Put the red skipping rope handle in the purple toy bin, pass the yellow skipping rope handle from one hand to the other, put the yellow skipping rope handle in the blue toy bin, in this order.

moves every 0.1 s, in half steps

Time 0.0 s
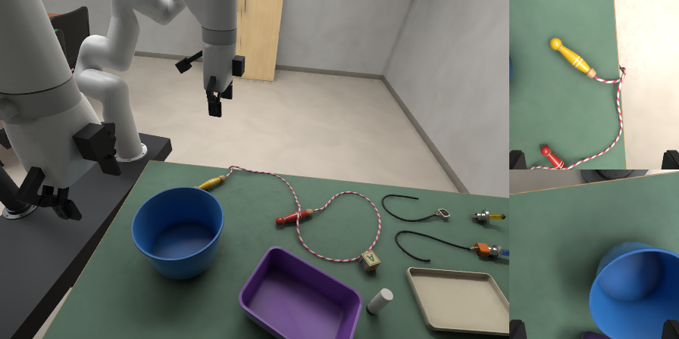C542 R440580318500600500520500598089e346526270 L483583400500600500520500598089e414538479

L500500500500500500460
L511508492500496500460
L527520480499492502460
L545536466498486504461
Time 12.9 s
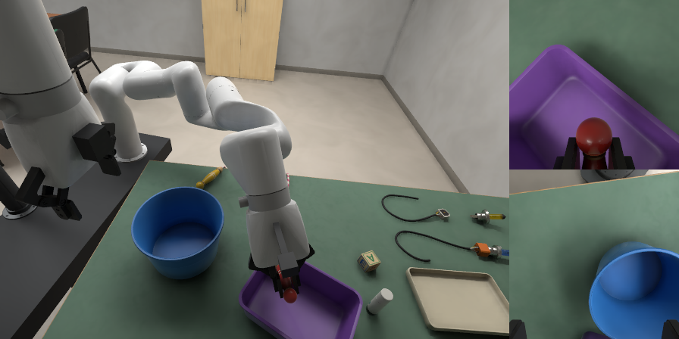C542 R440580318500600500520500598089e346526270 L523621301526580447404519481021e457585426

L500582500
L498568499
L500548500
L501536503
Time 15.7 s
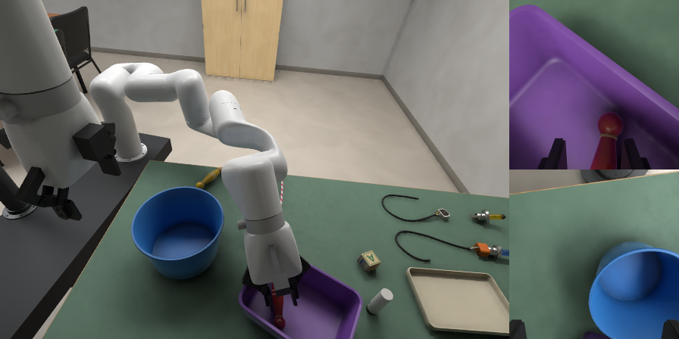C542 R440580318500600500520500598089e346526270 L522635301527580447404520481040e458591427

L500472500
L499440502
L497406505500502500500
L492404518504504502500
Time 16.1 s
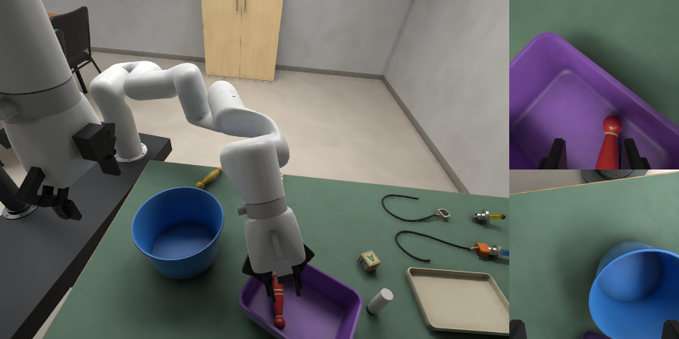C542 R440580318500600500520500598089e346526270 L522625302527580447404520482040e458587427

L477422549509510504500
L461446579513516506500
L452476601516518508500e508476592
R500500500 L451486605516520508512
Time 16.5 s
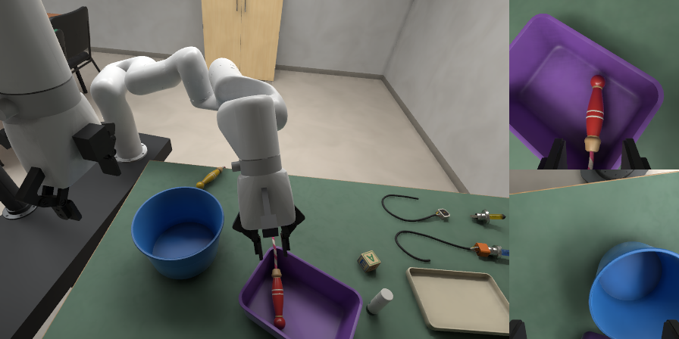C542 R440580318500600500520500598089e346526270 L516613316520585451402518492040e458579440

L446490605516522508500
L450494607518522508500
L447500608519524507500
L447502608519524507500e482492576
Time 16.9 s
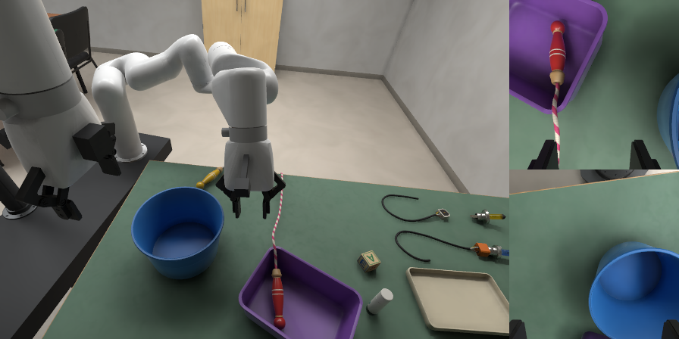C542 R440580318500600500520500598089e346526270 L504611340508591460402514511052e456575459

L448504606520522505500e479494572
L450508607520522505500e477494569
L450510607521522503500e473494567
L450512607519522502500
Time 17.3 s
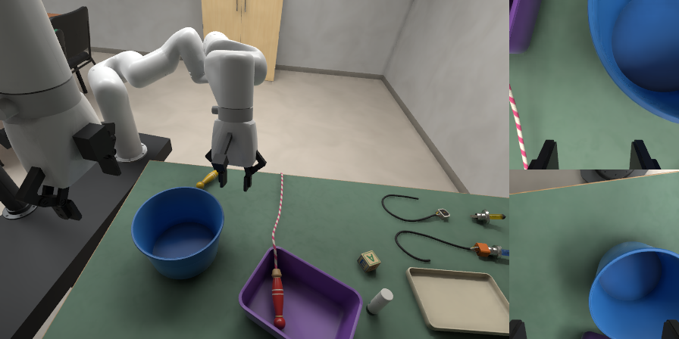C542 R440580318500600500520500598089e346526270 L493613362502596472404510527052e451574474

L448514606519524502500
L449518609519524502500
L451520605520524500500e460506561
L452526603520522500500e459512560
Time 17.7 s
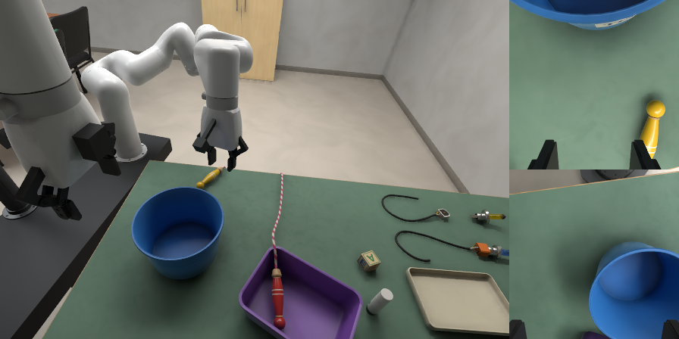C542 R440580318500600500520500598089e346526270 L483616384499599484410506544052e443574488

L451534601518522500500e455514558
L455542596516520499500e453516558
L464548572514516498500e462518544
L480544542510510498500e479516526
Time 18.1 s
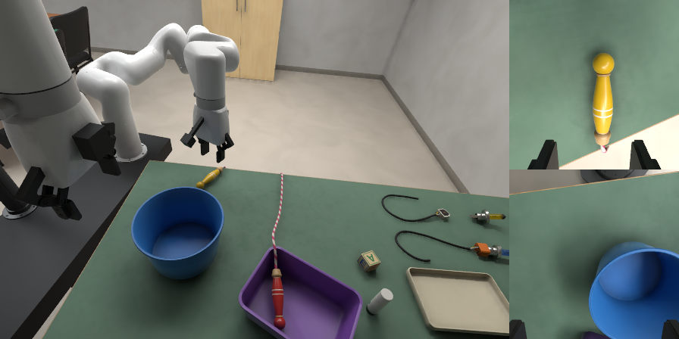C542 R440580318500600500520500598089e346526270 L475625401499600494417503555052e434578500

L489530519
L497512507502502501500
hold
hold
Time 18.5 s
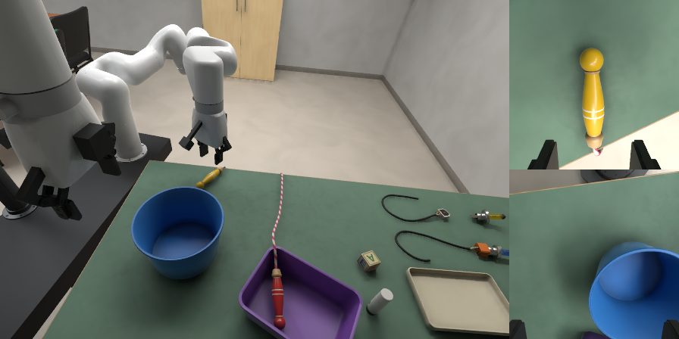C542 R440580318500600500520500598089e346526270 L474627402499600495418502557052e432579502

hold
L505526504500496500500
L507554508500494500500
L507576508499494502500e497528512
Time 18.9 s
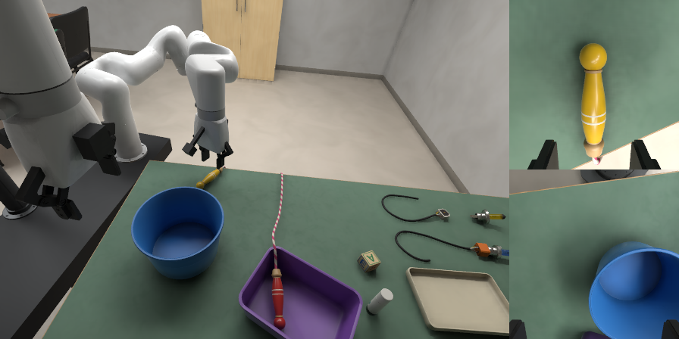C542 R440580318500600500520500598089e346526270 L475634403499600496416501554052e432580502

L506574505e500532509
L503562504e501526507
L502544501
L501522498
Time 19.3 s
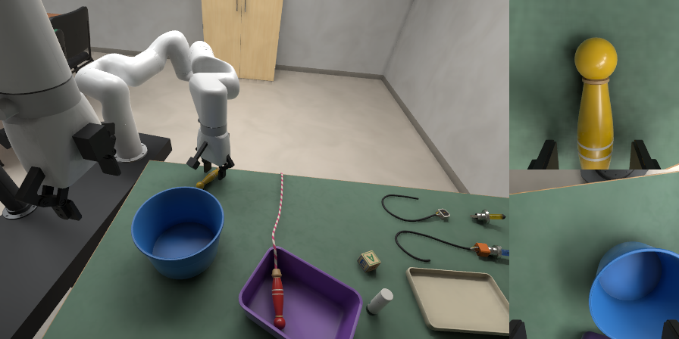C542 R440580318500600500520500598089e346526270 L476645404498600495416501554052e432585503

L500508500
hold
L500498500500500500460
L500498500500500500460
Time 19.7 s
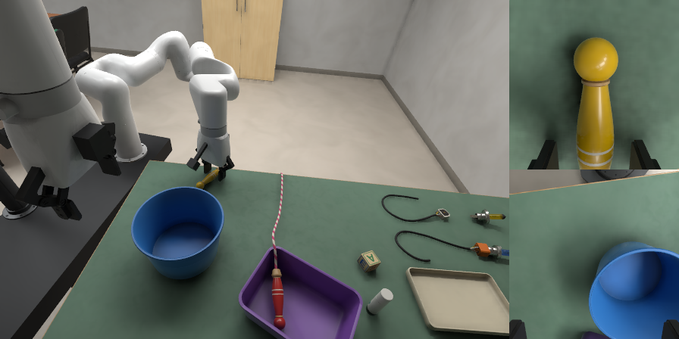C542 R440580318500600500520500598089e346526270 L476646404498600495416501554049e432585504

L500500500500500500460
L500500500500500500460
L500500500500500500475
hold
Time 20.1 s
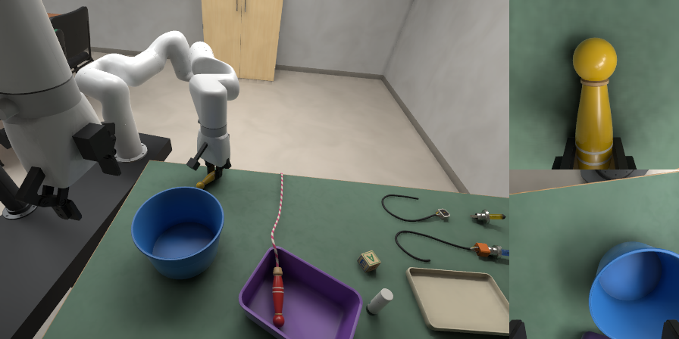C542 R440580318500600500520500598089e346526270 L476646404498600495416501554023e432585504

hold
hold
hold
hold
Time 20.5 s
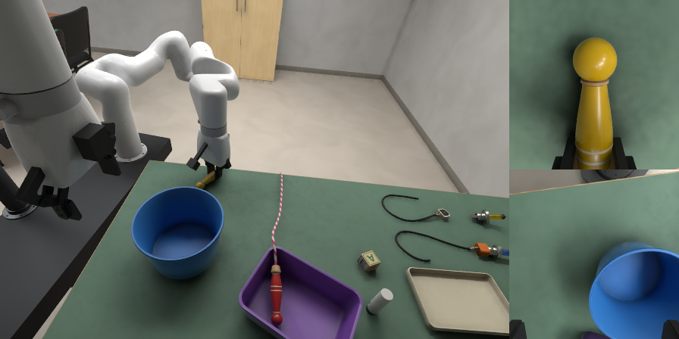C542 R440580318500600500520500598089e346526270 L476646404498600495416501554023e432585504

hold
hold
hold
hold
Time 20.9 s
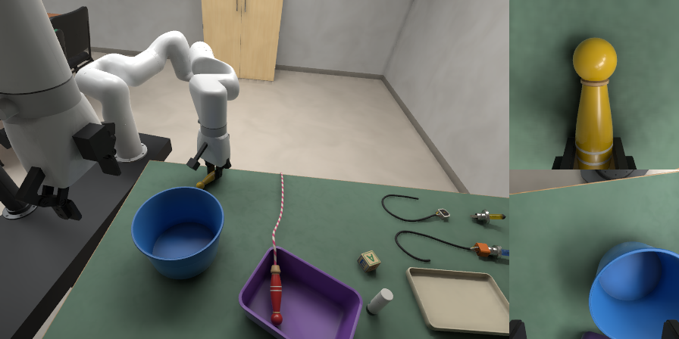C542 R440580318500600500520500598089e346526270 L476646404498600495416501554023e432585504

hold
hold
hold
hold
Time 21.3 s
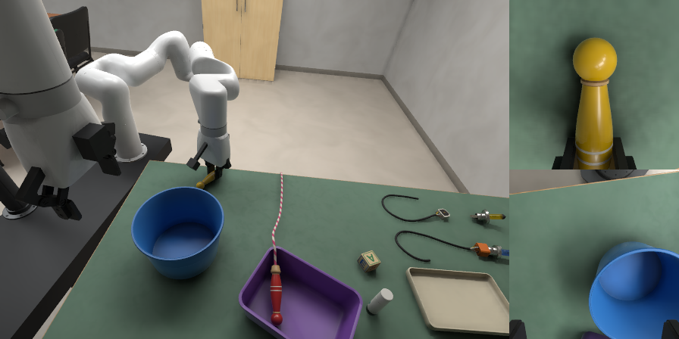C542 R440580318500600500520500598089e346526270 L476646404498600495416501554023e432585504

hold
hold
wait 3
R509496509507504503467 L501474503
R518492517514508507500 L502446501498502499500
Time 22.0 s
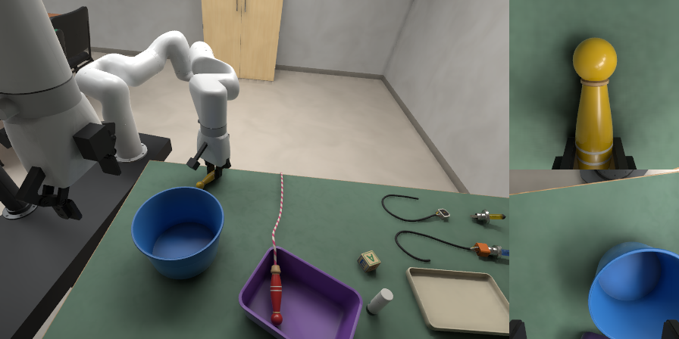C542 R440580318500600500520500598089e346526270 L475646404498600495416501554023e432585504

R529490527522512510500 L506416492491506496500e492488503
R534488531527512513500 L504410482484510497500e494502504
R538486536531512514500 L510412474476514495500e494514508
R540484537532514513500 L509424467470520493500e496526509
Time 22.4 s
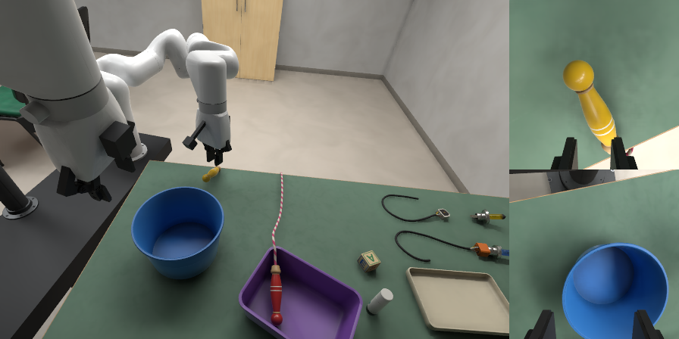C542 R447577325492598520530484594056e353525275 L477627401501599484420510558023e430584505

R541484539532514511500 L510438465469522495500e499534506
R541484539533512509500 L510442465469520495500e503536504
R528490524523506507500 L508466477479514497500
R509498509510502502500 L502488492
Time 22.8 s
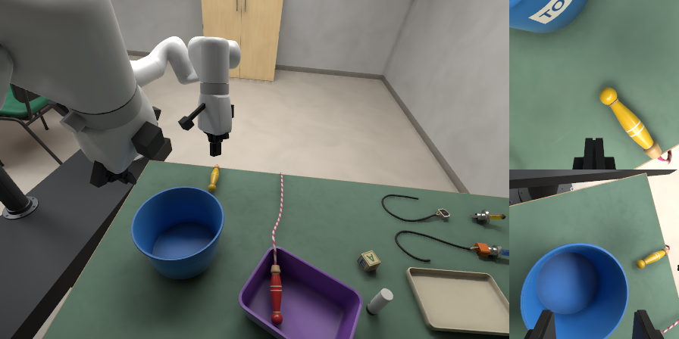C542 R455574333487591539538468587056e360525281 L479616394502594465429525565000e431590506

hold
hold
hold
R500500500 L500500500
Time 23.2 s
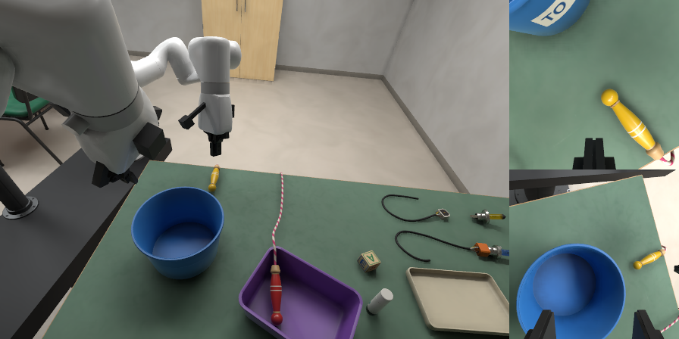C542 R455574333487591540538467586056e360525281 L479616394501594465429526566000e431591506

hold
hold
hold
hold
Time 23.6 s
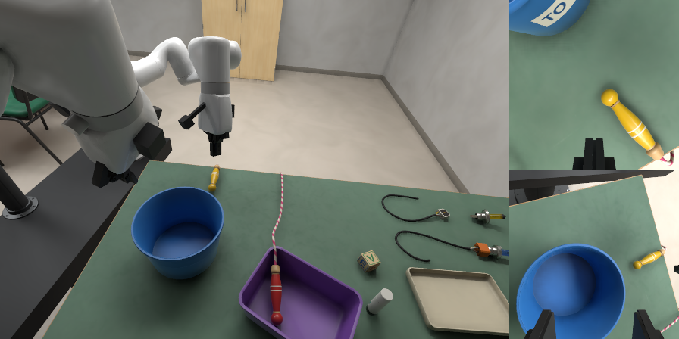C542 R455574333487591540538467586056e360525281 L479616394501594465429526566000e431591506

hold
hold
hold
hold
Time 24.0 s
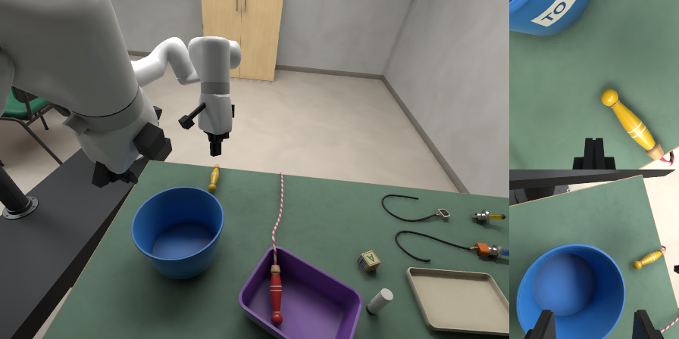C542 R455574333487591540538467586056e360525281 L479616394501594465429526566000e431591506

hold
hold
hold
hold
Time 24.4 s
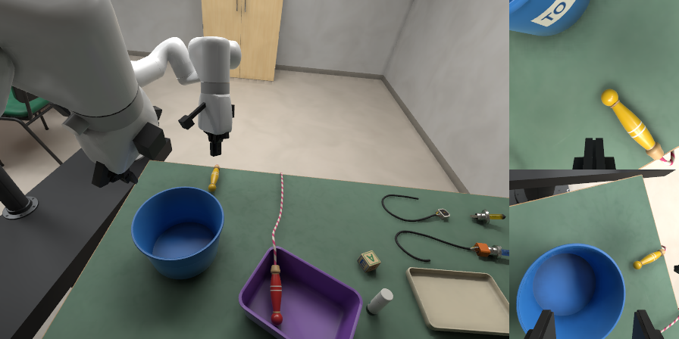C542 R455574333487591540538467586056e360525281 L479616394501594465429526566000e431591506

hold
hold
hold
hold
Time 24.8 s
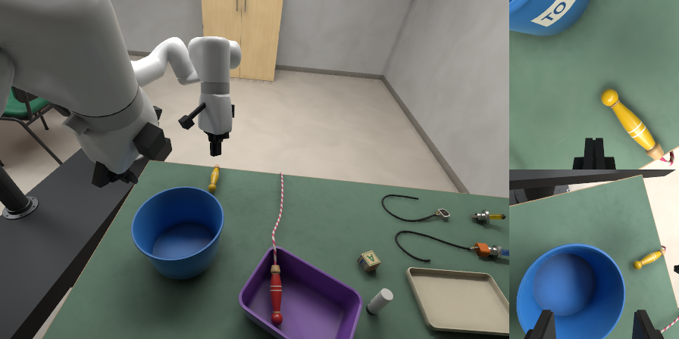C542 R455574333487591540538467586056e360525281 L479616394501594465429526566000e431591506

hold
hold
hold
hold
